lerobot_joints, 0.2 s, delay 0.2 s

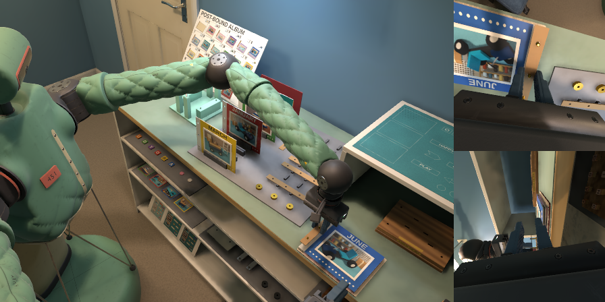R joints 101 42 -123 81 -119 -31 118, 1021 -181 860, 58 82 0, 13 -9 -99, 22. L joints 106 14 -111 66 -69 82 -78, 958 -4 871, -1 1 -100, -82 58 1, 19. Torso joints 460. Base. Camera 822 -704 1758, -14 73 -67, 98 20 1
{"right_j1.pos": 100.8, "right_j2.pos": 41.5, "right_j3.pos": -123.4, "right_j4.pos": 81.1, "right_j5.pos": -118.7, "right_j6.pos": -31.4, "right_j7.pos": 117.6, "right_grip.pos": 20, "left_j1.pos": 106.3, "left_j2.pos": 14.0, "left_j3.pos": -110.6, "left_j4.pos": 65.8, "left_j5.pos": -69.0, "left_j6.pos": 82.0, "left_j7.pos": -77.6, "left_grip.pos": 17, "t1.pos": 460.4, "forward.pos": 0.0, "left.pos": 0.0, "turn_left.pos": 0.0}

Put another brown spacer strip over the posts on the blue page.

{"right_j1.pos": 100.7, "right_j2.pos": 41.4, "right_j3.pos": -123.4, "right_j4.pos": 80.8, "right_j5.pos": -118.7, "right_j6.pos": -31.5, "right_j7.pos": 117.8, "right_grip.pos": 20, "left_j1.pos": 105.3, "left_j2.pos": 13.9, "left_j3.pos": -110.8, "left_j4.pos": 65.7, "left_j5.pos": -69.5, "left_j6.pos": 81.3, "left_j7.pos": -77.6, "left_grip.pos": 0, "t1.pos": 460.1, "forward.pos": 0.0, "left.pos": 0.0, "turn_left.pos": 0.0}
